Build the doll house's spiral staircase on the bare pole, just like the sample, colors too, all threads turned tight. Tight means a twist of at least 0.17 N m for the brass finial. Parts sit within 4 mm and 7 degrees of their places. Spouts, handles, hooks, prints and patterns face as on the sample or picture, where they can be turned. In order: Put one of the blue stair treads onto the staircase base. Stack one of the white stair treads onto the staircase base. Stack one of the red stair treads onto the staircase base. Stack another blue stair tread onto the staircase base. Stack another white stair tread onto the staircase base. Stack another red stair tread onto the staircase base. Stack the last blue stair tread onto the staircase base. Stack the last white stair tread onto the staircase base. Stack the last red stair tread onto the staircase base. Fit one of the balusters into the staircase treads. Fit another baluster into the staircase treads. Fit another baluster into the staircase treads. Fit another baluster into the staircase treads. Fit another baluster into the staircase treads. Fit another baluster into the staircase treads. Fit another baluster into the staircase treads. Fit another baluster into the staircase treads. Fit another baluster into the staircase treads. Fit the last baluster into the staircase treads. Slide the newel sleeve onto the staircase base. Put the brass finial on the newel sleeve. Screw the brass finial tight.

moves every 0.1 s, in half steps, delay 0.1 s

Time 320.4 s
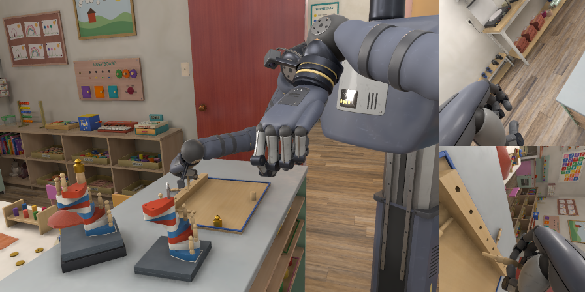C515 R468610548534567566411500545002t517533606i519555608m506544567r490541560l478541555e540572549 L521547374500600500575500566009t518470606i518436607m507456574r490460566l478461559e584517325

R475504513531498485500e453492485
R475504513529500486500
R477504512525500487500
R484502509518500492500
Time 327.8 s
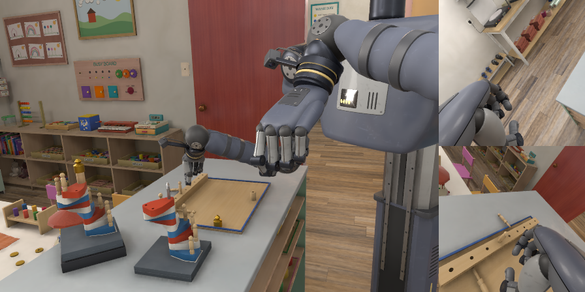C515 R468610532485599502492497600011t517528606i517566608m506543574r490540566l478539560e552590521 L521547374500600500575500566009t518470606i518436607m507456574r490460566l478461559e584517325

R502528480498530516500
R502536480499532513500
R502542480499532513500
R500544480500532515500e504508459
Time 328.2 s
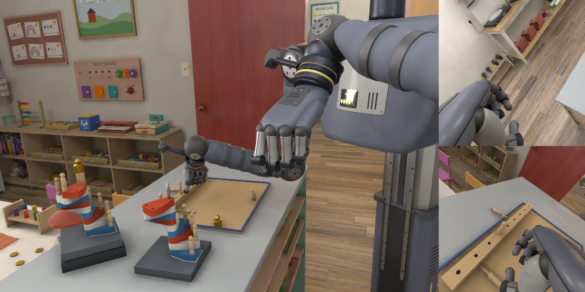C515 R468617527475597505515499599011t517528606i517566608m506543574r490540566l478539560e553593511 L521547374500600500575500566009t518470606i518436607m507456574r490460566l478461559e584517325

R504550483502532514500e503506462
R503546488501528513500
R502536490502518510500
R502520495502508506500
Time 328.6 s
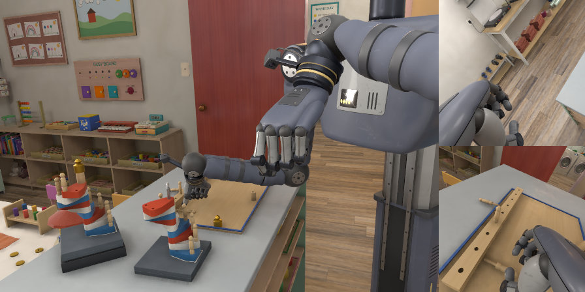C515 R468625525468594511534500594011t517528606i517566608m506543574r490540566l478539560e554594505 L521547374500600500575500566009t518470606i518436607m507456574r490460566l478461559e584517325

R501508497501502502500
hold
R501500502
hold
R501506502
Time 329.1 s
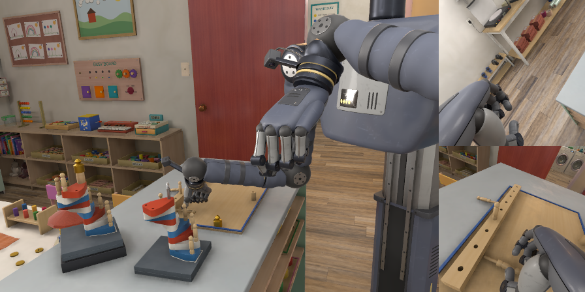C515 R468627525467593513535500594011t517528606i517566608m506543574r490540566l478539560e555594503 L521547374500600500575500566009t518470606i518436607m507456574r490460566l478461559e584517325

R503516501
R503524501
R503526501
R501526502
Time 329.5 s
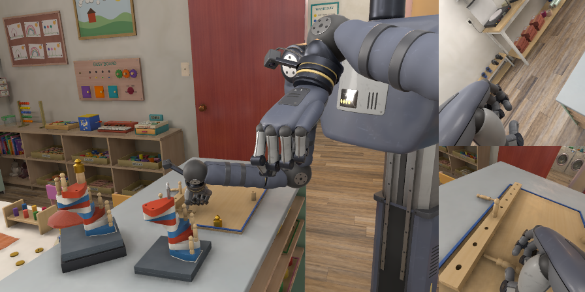C515 R469630525467593513535500594011t517528606i517566608m506543574r490540566l478539560e555594503 L521547374500600500575500566009t518470606i518436607m507456574r490460566l478461559e584517325

R500524500
R500516500
hold
hold
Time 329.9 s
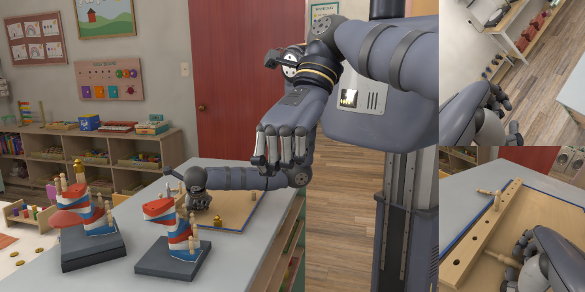C515 R469634525467593513535500594011t517528606i517566608m506543574r490540566l478539560e556594503 L521547374500600500575500566009t518470606i518436607m507456574r490460566l478461559e584517325

Rt500504500i501496500
Rt500505500i501495500
hold
R500504500500502500500i500495500
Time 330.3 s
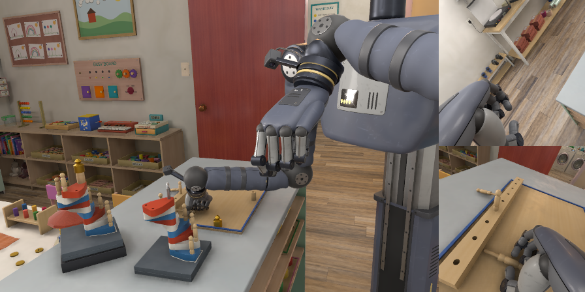C515 R469634525466593513535500594006t518531606i518562608m506543574r490540566l478539560e556594503 L521547374500600500575500566009t518470606i518436607m507456574r490460566l478461559e584517325

Ri500495500
Ri500495500
Rt500503500i501495500
Rt500504500i501495500
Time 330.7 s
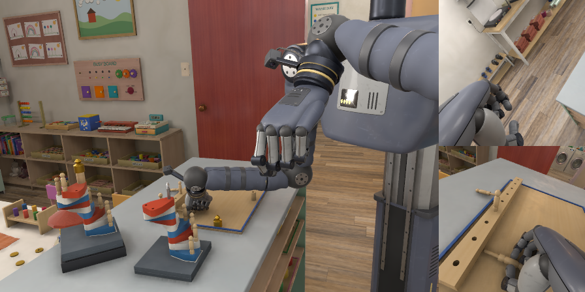C515 R469634525466593513536500593003t518533606i518558608m506543574r490540566l478539560e556594502 L521547374500600500575500566009t518470606i518436607m507456574r490460566l478461559e584517325

Rt500499500i500499500
Rt500501499i500498499m500500499r500500499l500500499
Rt500503498i500497498m500500497r500500497l501500497
hold
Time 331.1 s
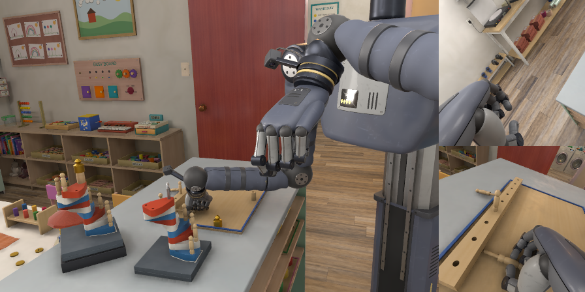C515 R469634525466593513536500593002t518533606i519557608m506543574r490540565l478539559e556594502 L521547374500600500575500566009t518470606i518436607m507456574r490460566l478461559e584517325

Rt500504499i501496499m500500497r500500497
Rm500500497r500500497l500500498
hold
Ri500496498m500500497r500500497l500500498
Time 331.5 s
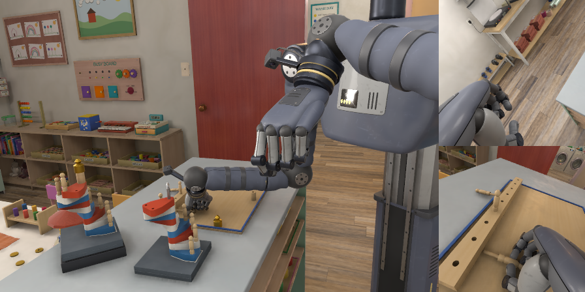C515 R469634525466593513536500593001t518534606i519556608m506543569r490540561l479539556e556594502 L521547374500600500575500566009t518470606i518436607m507456574r490460566l478461559e584517325

R500496500m500500497l500501498
R499490498
R500484500t500503499i500497499m500501498r500501499l500501498
R500480500500498500500t500502499i500498499r499502499l500501499
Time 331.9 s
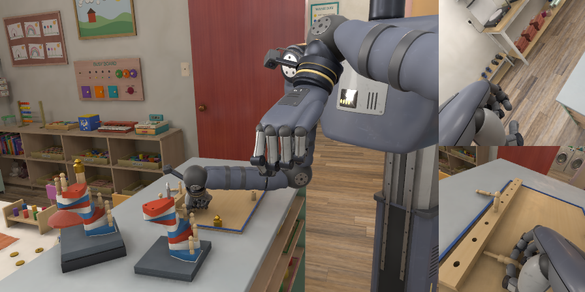C515 R468633525467593513536500593001t518534606i519556608m507543566r490540559l479540554e556594502 L521547374500600500575500566009t518470606i518436607m507456574r490460566l478461559e584517325

R501476502499496498500m500500501r499502500l501500500e499498513
R499470503499492498500r500501501l500500501
R496450506501486502500
R495432509502480504500
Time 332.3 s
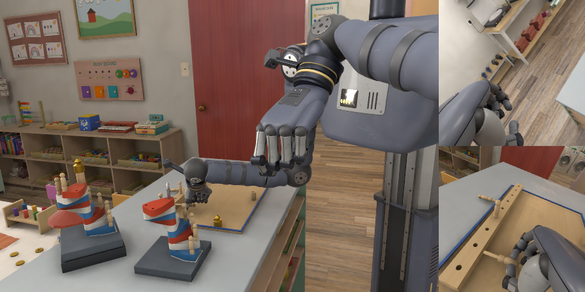C515 R468627525467594511532500595001t518534606i518556608m507544567r490542559l478541554e556594504 L521547374500600500575500566009t518470606i518436607m507456574r490460566l478461559e584517325

R496426510501474502500
R494432511499472498500e501494543
R492450512500472494500e493492544
R492470512500472489500
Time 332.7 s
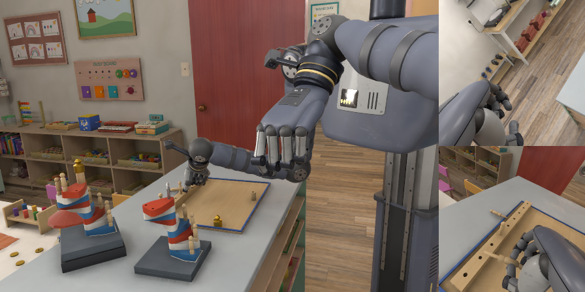C515 R467612527465593505513500599001t518534606i518556608m507544567r490542560l478541554e557593511 L521547374500600500575500566009t518470606i518436607m507456574r490460566l478461559e584517325

R491484510500472485500
R491492510500472485500
R489498511500472485500
R489500511501472482500
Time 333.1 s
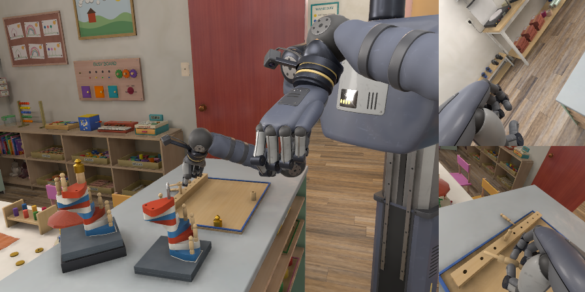C515 R466609529475597498492500600001t518534606i518556608m507544567r490542560l478541554e555591519 L521547374500600500575500566009t518470606i518436607m507456574r490460566l478461559e584517325

R491500510503472481500
R491500510505474481500
R491498508506474482500e483484536
R491498508506472482500
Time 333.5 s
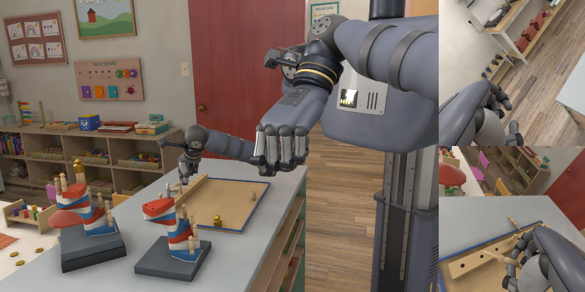C515 R464610531489599497472500596001t518534606i518556608m507544567r490542560l478541554e552588526 L521547374500600500575500566009t518470606i518436607m507456574r490460566l478461559e584517325

R491500508507472482500
R491500508507474482500
R491500508509474481500
R492500506510474483500
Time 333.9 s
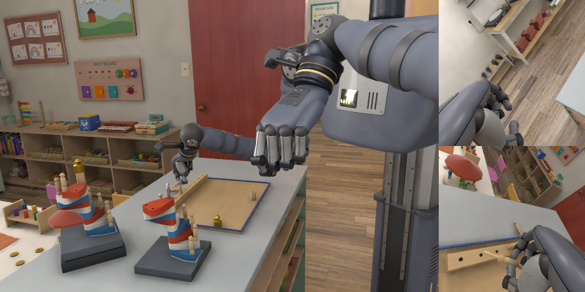C515 R463610533503600502453500589001t518534606i518556608m507544567r490542560l478541554e548585532 L521547374500600500575500566009t518470606i518436607m507456574r490460566l478461559e584517325

R492500506512474482500
R492500506512474482500
R492500506513476484500
R493500505515476485500
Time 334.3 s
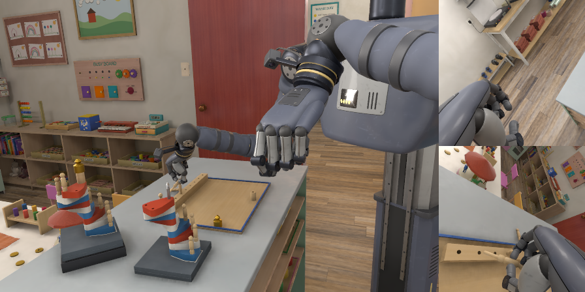C515 R461610535515598512437500578001t518534606i518556608m507544567r490542560l478541554e543581538 L521547374500600500575500566009t518470606i518436607m507456574r490460566l478461559e584517325

R493500505515476485500
R493500505515476485500
R493500505517476484500
R493502505518476486500e482478523
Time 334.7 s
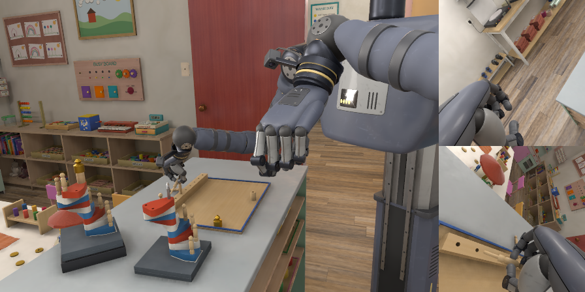C515 R460610537524593529423500563001t518534606i518556608m507544567r490542560l478541554e539577543 L521547374500600500575500566009t518470606i518436607m507456574r490460566l478461559e584517325

R493502505519476488500
R495502504519476488500
R495502504519478488500
R495502504521478489500
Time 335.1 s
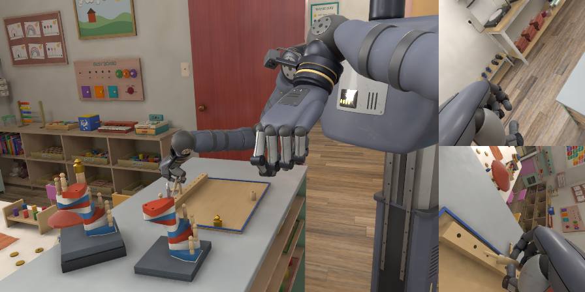C515 R459610539526585546413500549001t518534606i518556608m507544567r490542560l478541554e536573547 L521547374500600500575500566009t518470606i518436607m507456574r490460566l478461559e584517325

R495502504521478489500
R495502504522478491500
R497502503523478492500
R497502503523478492500
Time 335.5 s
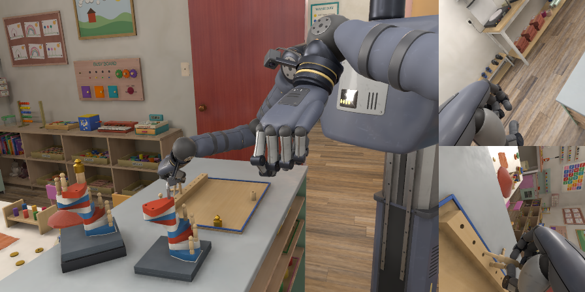C515 R457610540523575562407499536001t518534606i518556608m507544567r490542560l478541554e534570549 L521547374500600500575500566009t518470606i518436607m507456574r490460566l478461559e584517325

R497502503523478492500
R495502504524478494500
R497504503524480494500
R498504505524480494500
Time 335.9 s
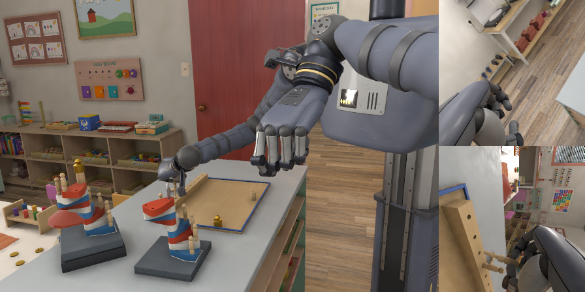C515 R456610541514560579402500518001t518534606i518556608m507544567r490542560l478541554e533567552 L521547374500600500575500566009t518470606i518436607m507456574r490460566l478461559e584517325

R498502505523480497500
R498502505523478499500
R500504504524478501500
R500504504523480499500
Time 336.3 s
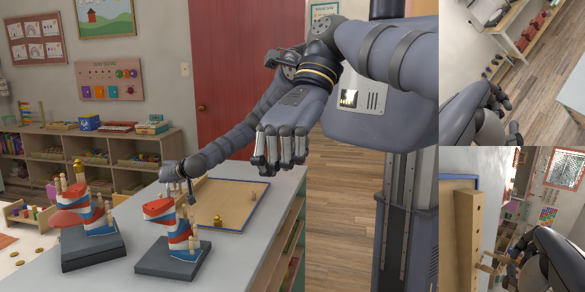C515 R455610543502545590400499502001t518534606i518556608m507544567r490542560l478541554e532564554 L521547374500600500575500566009t518470606i518436607m507456574r490460566l478461559e584517325

R499502503517486499500
R499500503509490501500
hold
R500500500
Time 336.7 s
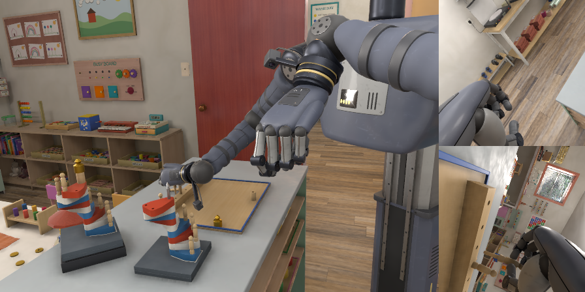C515 R455610544494537593400499494001t518534606i518556608m507544567r490542560l478541554e533562556 L521547374500600500575500566009t518470606i518436607m507456574r490460566l478461559e584517325

R500500500500500500500
hold
R500502500
R497504499
R497508497
R497512499
